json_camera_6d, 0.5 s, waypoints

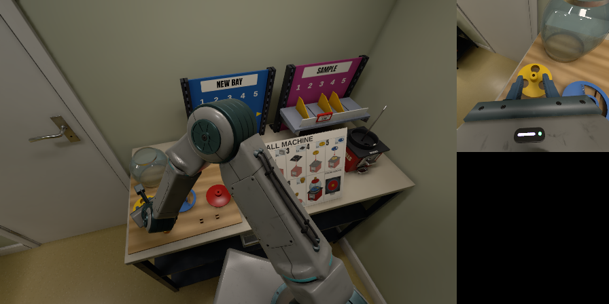R -308 195 741, -54 5 84, 70 -54 48, 40. Base. Head 15 49. Camera 766, 0 -66 -75
{"arm": {"position": [-0.308, 0.195, 0.741], "rotation": [-0.476, -0.842, -0.254, 0.696, -0.537, 0.476], "gripper": 0.040}, "base": [0.000, 0.000, 0.000], "head": [0.270, 0.851]}

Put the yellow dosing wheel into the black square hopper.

{"arm": {"position": [-0.323, 0.206, 0.780], "rotation": [-0.475, -0.842, -0.255, 0.696, -0.537, 0.477], "gripper": 0.040}, "base": [0.000, 0.000, 0.000], "head": [0.269, 0.851]}
